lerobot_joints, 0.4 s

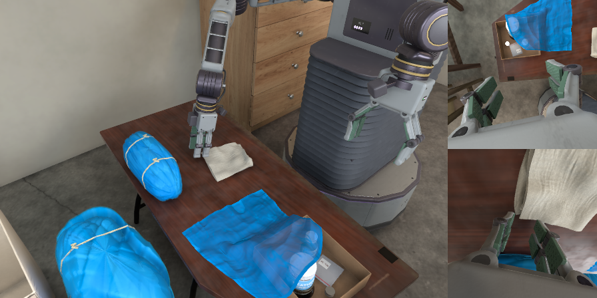R joints 89 30 -112 75 -96 60 -113, 699 -177 41, 21 -2 -98, 31 95 4, 41. L joints 127 59 -121 103 -80 79 -136, 599 324 315, 21 2 -98, 8 -100 0, 92. Torso joints 47. Camera 1156 531 724, -48 -61 -63, -78 62 0
{"right_j1.pos": 88.7, "right_j2.pos": 30.0, "right_j3.pos": -112.5, "right_j4.pos": 74.8, "right_j5.pos": -95.7, "right_j6.pos": 59.9, "right_j7.pos": -112.9, "right_grip.pos": 36, "left_j1.pos": 127.2, "left_j2.pos": 58.7, "left_j3.pos": -121.4, "left_j4.pos": 102.7, "left_j5.pos": -80.5, "left_j6.pos": 78.8, "left_j7.pos": -136.0, "left_grip.pos": 82, "t1.pos": 46.8}

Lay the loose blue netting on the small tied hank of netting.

{"right_j1.pos": 91.4, "right_j2.pos": 32.2, "right_j3.pos": -112.5, "right_j4.pos": 77.3, "right_j5.pos": -94.4, "right_j6.pos": 61.6, "right_j7.pos": -113.6, "right_grip.pos": 43, "left_j1.pos": 127.2, "left_j2.pos": 58.7, "left_j3.pos": -121.3, "left_j4.pos": 102.6, "left_j5.pos": -80.4, "left_j6.pos": 79.0, "left_j7.pos": -136.1, "left_grip.pos": 82, "t1.pos": 45.1}
